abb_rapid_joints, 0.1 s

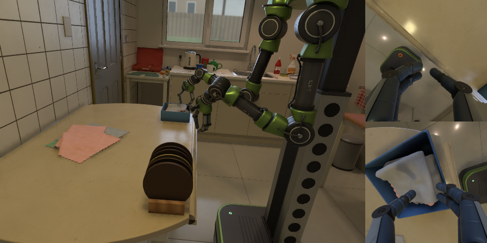R joints 34 4 105 15 -63 162, 513 -472 894, 14 -3 -99, -95 28 -14, 40, tips 0 -29 146, 12 28 146, -12 28 147. L joints -15 -11 128 27 -77 147, 421 64 934, 8 -11 -99, 61 -78 13, 14, tips 0 16 145, 12 -15 147, -12 -15 147. Torso joints 656. Base. Camera 471 1049 1342, 3 -93 -36, -100 -6 6
T_ROB_R: MoveAbsJ [33.7,4.3,105.1,14.6,-63.3,161.8], vmax, fine, tool0;
T_ROB_R: g_MoveTo 40.1;
T_ROB_R: Set_thumb [0.0,-29.3,145.6];
T_ROB_R: Set_index [11.5,27.8,146.3];
T_ROB_R: Set_middle [-11.5,28.1,146.6];
T_ROB_L: MoveAbsJ [-15.3,-10.7,128.0,27.2,-77.5,146.9], vmax, fine, tool0;
T_ROB_L: g_MoveTo 14.0;
T_ROB_L: Set_thumb [0.0,15.9,145.2];
T_ROB_L: Set_index [11.5,-15.2,146.9];
T_ROB_L: Set_middle [-11.5,-15.2,146.5];
Set_torso [656.5];
Set_base [0.0,0.0,0.0];

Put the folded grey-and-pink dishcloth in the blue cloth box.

T_ROB_R: MoveAbsJ [34.5,3.5,110.0,16.7,-67.6,159.4], vmax, fine, tool0;
T_ROB_R: Set_thumb [0.0,-29.8,145.8];
T_ROB_R: Set_index [11.5,27.7,146.2];
T_ROB_R: Set_middle [-11.5,28.8,146.6];
T_ROB_L: g_MoveTo 14.2;
T_ROB_L: Set_thumb [0.0,16.0,145.2];
T_ROB_L: Set_index [11.5,-15.2,147.1];
T_ROB_L: Set_middle [-11.5,-15.2,147.0];
Set_base [-0.1,0.0,0.0];
